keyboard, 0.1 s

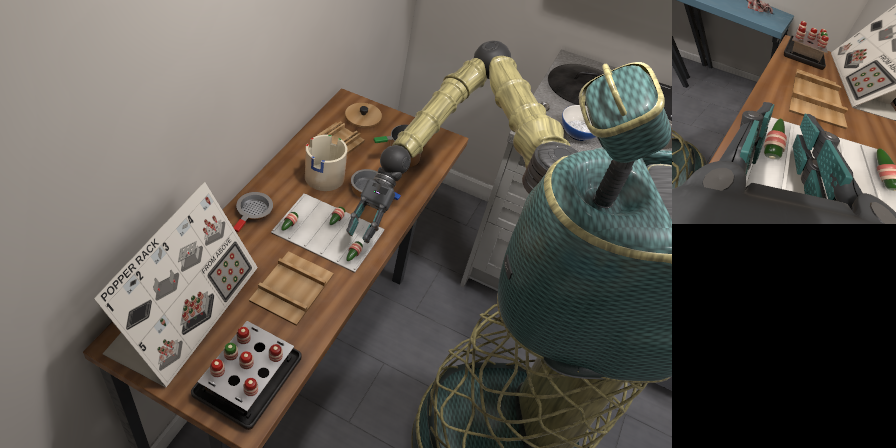R 155 1379 1229, -41 51 -75, -88 -2 47, 38. Base. Camera 1464, 5 74 67, 100 -6 0

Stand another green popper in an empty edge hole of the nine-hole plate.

> d1 f1 e1
